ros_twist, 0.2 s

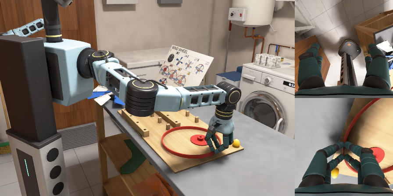R 197 -660 36, 1 5 -100, 15 99 5, 0, tips 19 -6 130, 19 7 131, -19 7 130, -19 -5 130. L 348 400 217, 0 0 -100, 57 -82 0, 112, tips 19 66 131, 19 -66 131, -19 -66 131, -19 66 131. Base. Camera -609 -862 553, 78 50 -37, 54 -84 0

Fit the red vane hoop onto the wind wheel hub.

right_twist: {linear: {x: 0.000, y: -0.005, z: 0.096}, angular: {x: 0.38, y: -0.07, z: 0.00}}
right_gripper: {position: 0.000}
right_thumb: {thumb_x: 0.000, thumb_y: 0.000, thumb_z: 0.000}
right_index: {index_x: 0.000, index_y: 0.000, index_z: 0.000}
right_middle: {middle_x: 0.000, middle_y: 0.000, middle_z: 0.000}
right_ring: {ring_x: 0.000, ring_y: 0.000, ring_z: 0.000}
left_twist: {linear: {x: 0.000, y: 0.000, z: 0.000}, angular: {x: 0.00, y: 0.00, z: 0.00}}
left_gripper: {position: 0.112}
left_thumb: {thumb_x: 0.000, thumb_y: 0.000, thumb_z: 0.000}
left_index: {index_x: 0.000, index_y: 0.000, index_z: 0.000}
left_middle: {middle_x: 0.000, middle_y: 0.000, middle_z: 0.000}
left_ring: {ring_x: 0.000, ring_y: 0.000, ring_z: 0.000}
cmd_vel: {linear: {x: 0.000, y: 0.000}, angular: {z: 0.00}}
